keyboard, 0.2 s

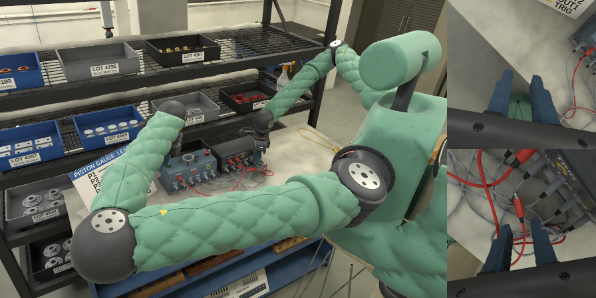R 176 860 1229, -7 100 -1, -2 0 100, 24. L -185 647 881, -23 97 12, 45 0 89, 23. Camera 957, 2 55 84, 100 -3 0

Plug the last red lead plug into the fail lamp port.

R> a1 f4
